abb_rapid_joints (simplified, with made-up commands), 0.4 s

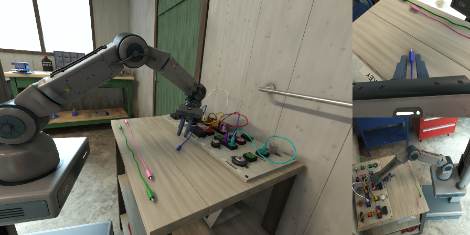R joints -8 50 14 73 -36 103 -26, 567 40 58, -44 -61 -66, -81 58 0, 18. Torso joints 387. Base. Camera 386 -521 318, 24 92 -31, 97 -23 7
MoveAbsJ [-8.2,49.9,14.3,72.7,-35.8,102.5,-26.2], v10, fine, tool0;
g_MoveTo 17.7;
Set_torso [387.3];
Set_base [0.0,0.0,0.0];

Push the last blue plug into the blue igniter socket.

MoveAbsJ [-7.7,49.8,14.1,74.7,-35.9,100.8,-25.6], v30, fine, tool0;
Set_base [0.1,0.0,0.0];
